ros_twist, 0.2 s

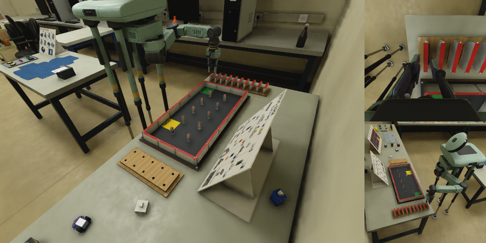R 476 299 846, 0 0 -100, 100 0 0, 25. Base. Camera 1021 -807 1382, -48 60 -64, 82 57 -7

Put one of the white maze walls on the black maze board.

twist: {linear: {x: -0.005, y: 0.003, z: -0.031}, angular: {x: 0.00, y: 0.00, z: 0.00}}
gripper: {position: 0.025}
cmd_vel: {linear: {x: 0.000, y: 0.000}, angular: {z: 0.00}}
